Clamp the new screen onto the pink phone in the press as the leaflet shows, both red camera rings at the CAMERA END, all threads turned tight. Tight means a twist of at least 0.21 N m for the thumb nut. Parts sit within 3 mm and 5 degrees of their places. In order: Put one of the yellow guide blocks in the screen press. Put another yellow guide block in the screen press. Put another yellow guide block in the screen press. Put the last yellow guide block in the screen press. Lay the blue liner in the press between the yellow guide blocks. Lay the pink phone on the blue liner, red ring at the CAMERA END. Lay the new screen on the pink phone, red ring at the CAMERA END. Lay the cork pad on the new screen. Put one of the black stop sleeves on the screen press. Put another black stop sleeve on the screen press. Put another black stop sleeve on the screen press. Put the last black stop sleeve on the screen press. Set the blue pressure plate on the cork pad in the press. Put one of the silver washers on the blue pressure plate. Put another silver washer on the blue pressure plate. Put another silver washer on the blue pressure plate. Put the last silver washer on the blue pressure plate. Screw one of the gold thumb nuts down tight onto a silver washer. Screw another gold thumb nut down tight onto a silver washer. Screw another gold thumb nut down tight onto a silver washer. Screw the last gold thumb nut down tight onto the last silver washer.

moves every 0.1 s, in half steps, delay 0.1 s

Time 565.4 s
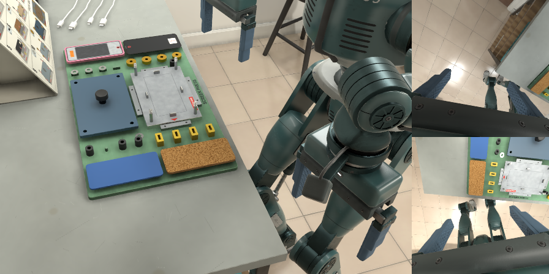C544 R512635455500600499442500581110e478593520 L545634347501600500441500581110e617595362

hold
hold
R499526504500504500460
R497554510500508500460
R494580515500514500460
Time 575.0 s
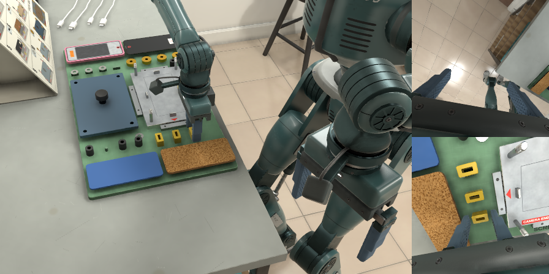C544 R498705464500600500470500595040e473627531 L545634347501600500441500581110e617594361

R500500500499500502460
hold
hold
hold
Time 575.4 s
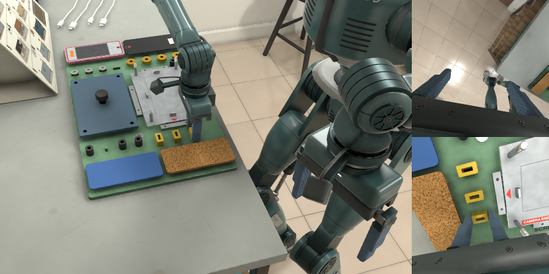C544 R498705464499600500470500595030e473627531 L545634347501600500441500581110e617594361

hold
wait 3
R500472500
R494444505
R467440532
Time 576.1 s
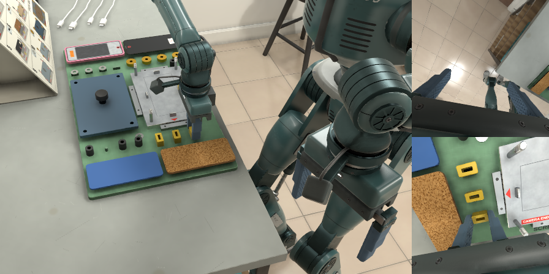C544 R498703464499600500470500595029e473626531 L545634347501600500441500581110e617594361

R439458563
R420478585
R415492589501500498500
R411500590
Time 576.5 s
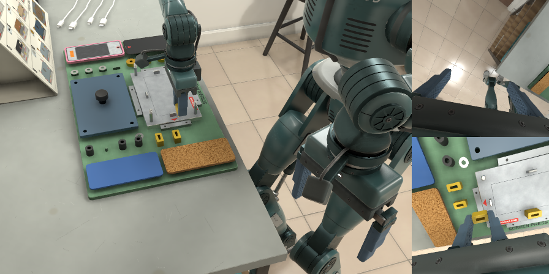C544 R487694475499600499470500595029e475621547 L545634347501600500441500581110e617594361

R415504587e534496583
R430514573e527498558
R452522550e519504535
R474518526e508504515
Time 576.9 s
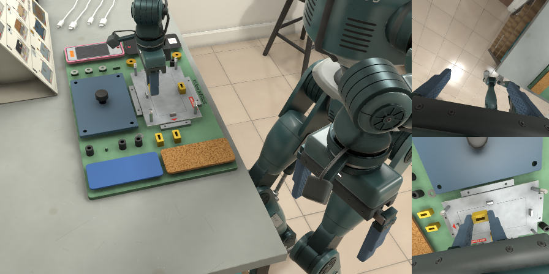C544 R469695494500600500470500595029e483621566 L545634347501600500441500581110e617595361

hold
hold
hold
R502506501
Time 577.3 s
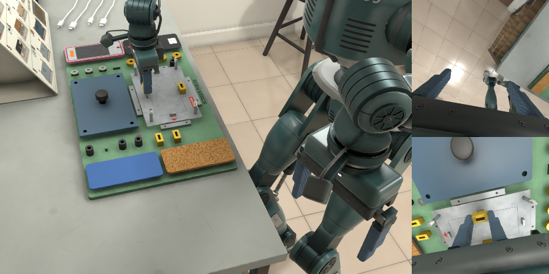C544 R467697496500600500470500595029e483621567 L545634347501600500441500581110e617594361

R502512501
R502514501
R500512500
R500514500
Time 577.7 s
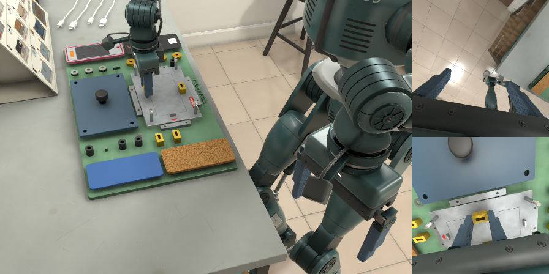C544 R467699496500600500470500595029e483622566 L545634347501600500441500581110e617594361

R500518500
hold
hold
R500500500
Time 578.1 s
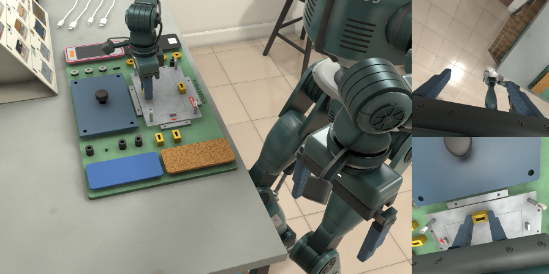C544 R467702496499600500470500595029e483623566 L545634347501600500441500581110e617594361

hold
R500500500500500500511
hold
hold
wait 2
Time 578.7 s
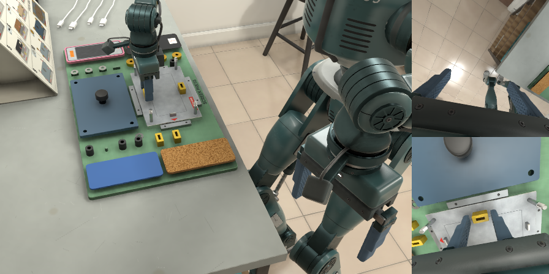C544 R467702496499600500470500595040e483623566 L545634347501600500441500581110e617594361

hold
R500494500
R500464500
R502434494
R511436464
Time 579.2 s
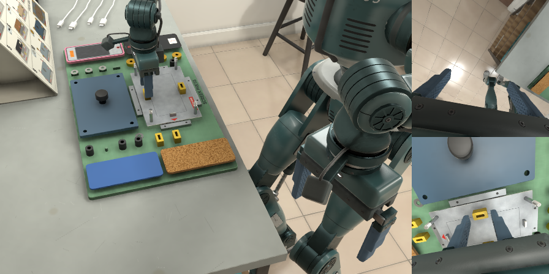C544 R467697496499600500470500595040e483622566 L545634347501600500441500581110e617594361

R519456430
R526478407e462484418
R528492400
R528500398499502502500
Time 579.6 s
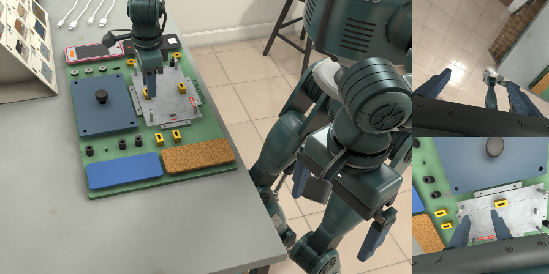C544 R472689479499600500470500595040e476618552 L545634347501600500441500581110e617594361

R528506400
R525520409
R520538425
R514548454e496520451
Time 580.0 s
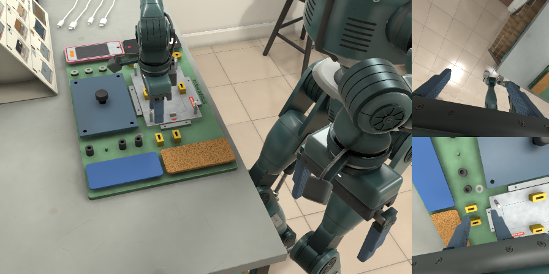C544 R477691461499600500471499596040e473619537 L545634347501600500441500581110e617594361

R505548483e499514475
R500532500e500508494
Re500502500
hold
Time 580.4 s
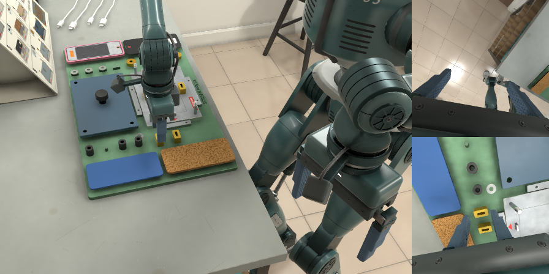C544 R478700457499600500471500596040e473623529 L545634347501600500441500581110e617595362

hold
R500508500
R499518502500498500500
R499526502
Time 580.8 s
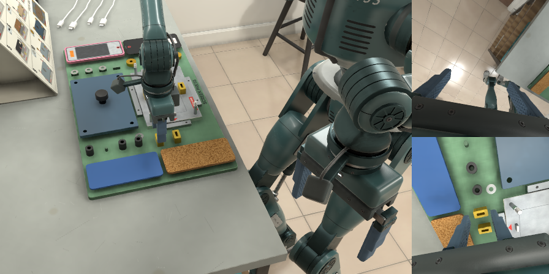C544 R478701458499600500471500596040e473624529 L545634347501600500441500581110e617595362

R500526500
R500516500
hold
hold
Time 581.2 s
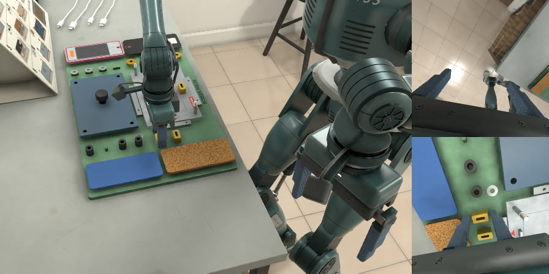C544 R478705458499600500470500595040e473625529 L545634347501600500441500581110e617595362

R500500500500500500460
hold
hold
hold
hold
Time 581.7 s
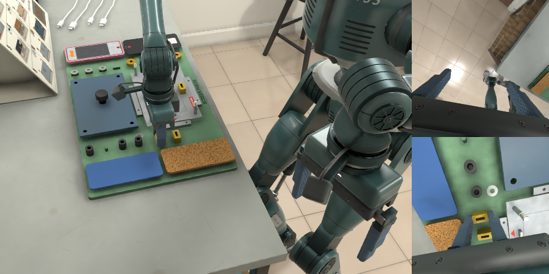C544 R478705458499600500470500595030e473625529 L545634347501600500441500581110e617595362

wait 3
R500470500
R499444502500506500500
R504444514501538498500
R510462528501574498500
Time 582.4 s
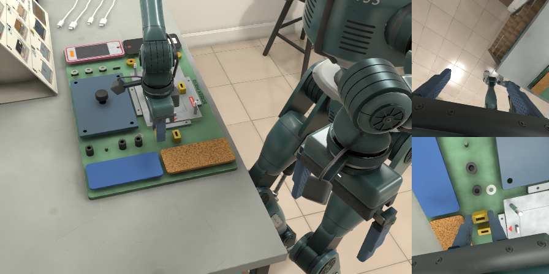C544 R478699458499600500472500596029e473623530 L545634347501600500441500581110e617595362

R513478539500592500500
R515488546500596500500
R517498547500596500500
R517502549500594500500e507500546
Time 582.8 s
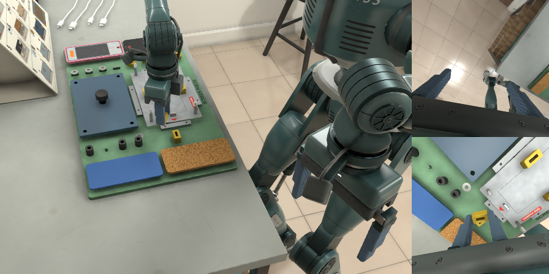C544 R480693465499600500531501595029e473621538 L545634347501600500441500581110e617595362

R517506549500594500500e509500547
R515510546501592498500e510502543
R511516534501578498500
R506518521500560500500
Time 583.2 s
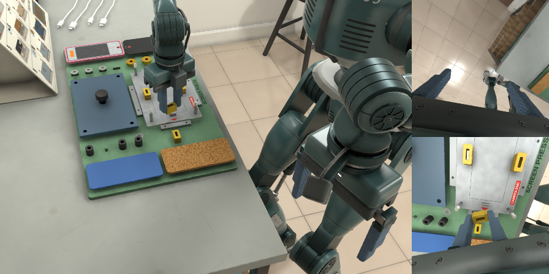C544 R484695476500600500587500549029e476622549 L545634347501600500441500581110e617595362

R503512509500534500500
R501504502
hold
hold
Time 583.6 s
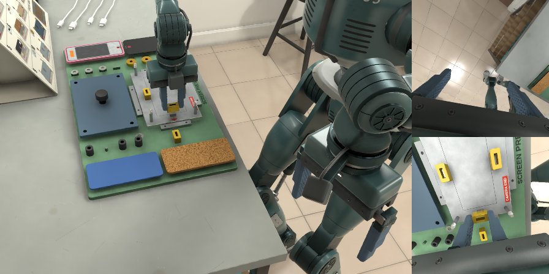C544 R484697478500600500596500530029e476623550 L545634347501600500441500581110e617595362

R500506500
R500512500
R500514500
R500512500
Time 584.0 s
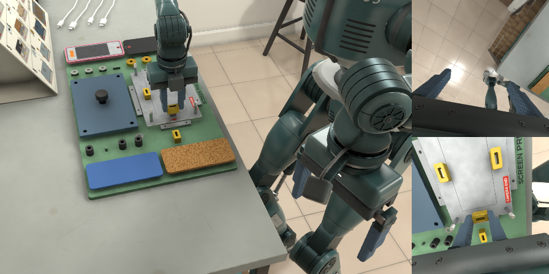C544 R484698478500600500595500530029e476623550 L545634347501600500441500581110e617595362

R500514500
R500518500
hold
R500504500
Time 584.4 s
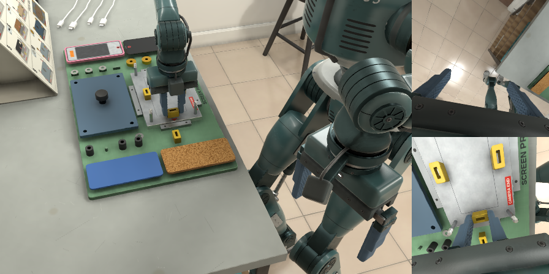C544 R484702478500600500595500530029e476625550 L545634347501600500441500581110e617595362

hold
hold
R500500500500502500510
R500500500500502500509
hold
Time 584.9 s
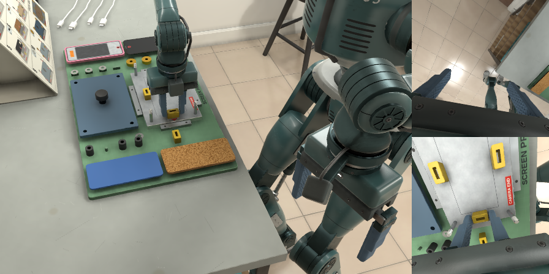C544 R484702478500600500596500529038e476625549 L545634347501600500441500581110e617595362

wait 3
R500492500
R500480500
R503470484
R508466459
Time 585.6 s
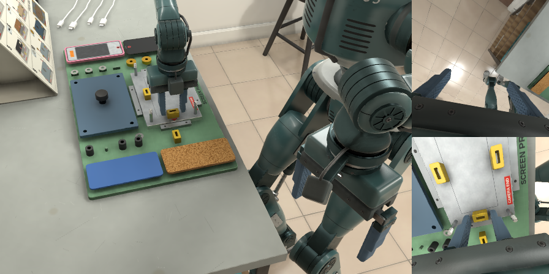C544 R484700478500600500596500529038e476624550 L545634347501600500441500581110e617595362

R513476437500498500500
R515494423
R511512434e490504428
R506526458e495508453
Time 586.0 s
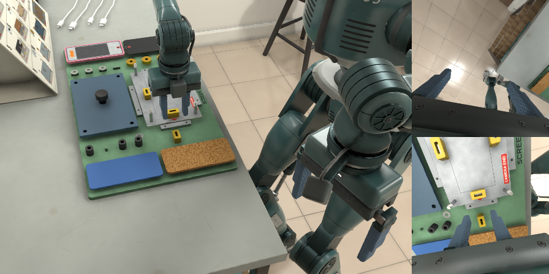C544 R487695466500600500595500530038e473623539 L545634347501600500441500581110e617595362

R503524482
R502514494
hold
hold
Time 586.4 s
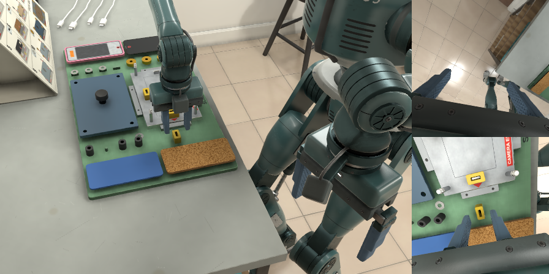C544 R488699461500600500595500530038e473625532 L545634347501600500441500581110e617594362

hold
R499510502500500500488
R499520502
R500526500
R500526500
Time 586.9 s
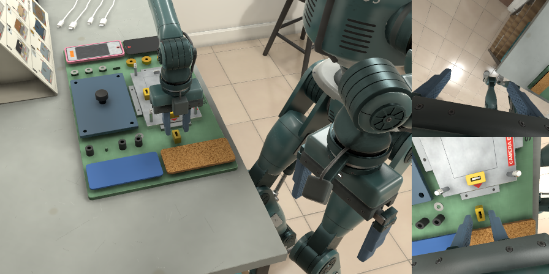C544 R488701461500600500595500530028e473626532 L545634347501600500441500581110e617595362

R500518500
hold
hold
hold
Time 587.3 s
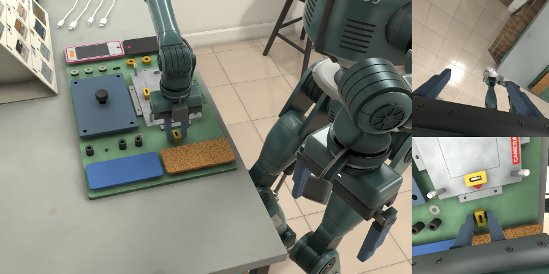C544 R488705461500600500595500530026e473628531 L545634347501600500441500581110e617595362

R500500500500500500474
hold
hold
hold
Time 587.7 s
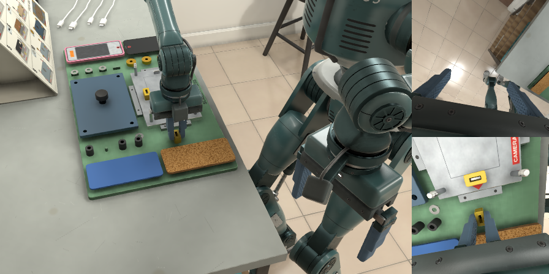C544 R488705461500600500595500530015e473628531 L545634347501600500441500581110e617595362

hold
hold
R500464500
R498434506500506500500
R490432533500528500500
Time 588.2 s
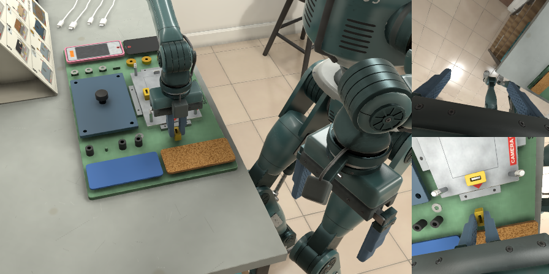C544 R487700461500600499596500529015e473627531 L545634347501600500441500581110e617595362

R483456564500550500500
R477476583500564500500
R475492591500566500500
R474500593502566499500e530494595 Le500500500
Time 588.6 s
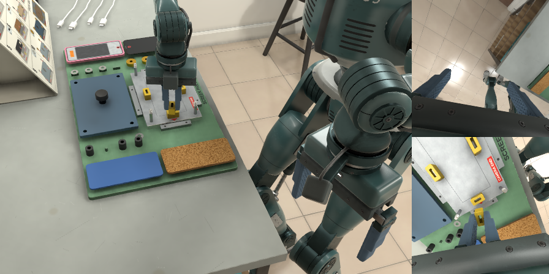C544 R484692474499600499600501493015e475622545 L545634347501600500441500581110e617595361

R474500593502564499500e535492592
R474500593500564500500
R474500593500566500500
R474502593502566501500
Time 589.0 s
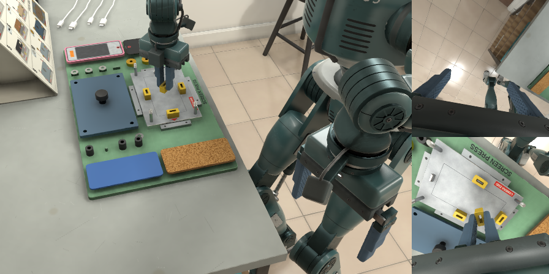C544 R478692494499600499585500448015e482621565 L545634347501600500441500581110e617594361

R474502593502564501500
R474504593502564501500
R476510589500564500500
R481522565500554500500
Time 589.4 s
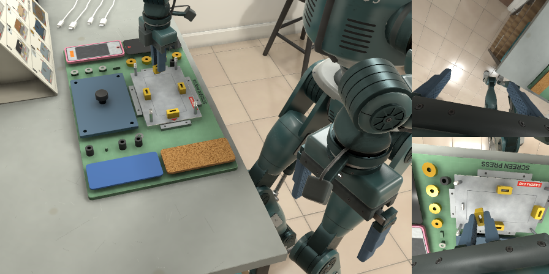C544 R473692514499600500552500414015e495622582 L545634347501600500441500581110e617595361

R488530540500540500500
R495522517502520501500
hold
R500500500500500500500
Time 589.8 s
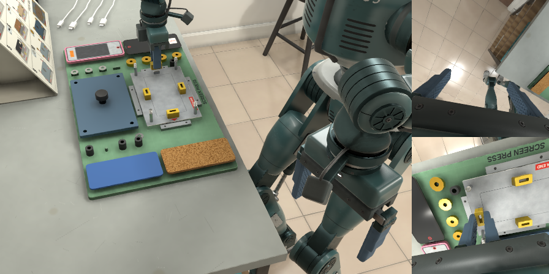C544 R471697521499600500530501404015e501622588 L545634347501600500441500581110e617595361

hold
R500502500
R500506500
R502512501
R502514501
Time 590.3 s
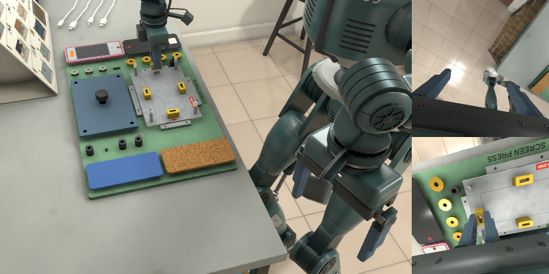C544 R471698521499600500530500404015e501622588 L545634347501600500441500581110e617594362

R500512500
R500514500
R500516500
R500512500
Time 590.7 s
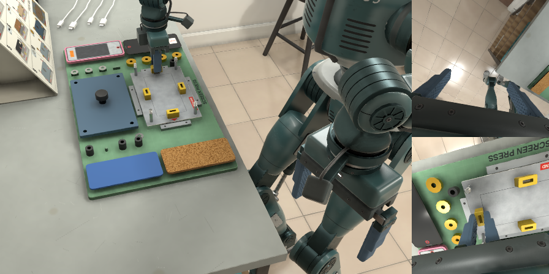C544 R471701522499600500530500405015e500623587 L545634347501600500441500581110e617594362

hold
hold
R500500500500500500540
R500500500500500500540
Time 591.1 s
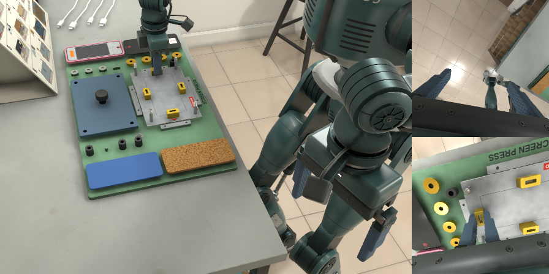C544 R471702521499600500530500405015e500623587 L545634347501600500441500581110e617594362

R500500500500500500540
R500500500500500500540
R500500500500500500540
R500500500500500500540
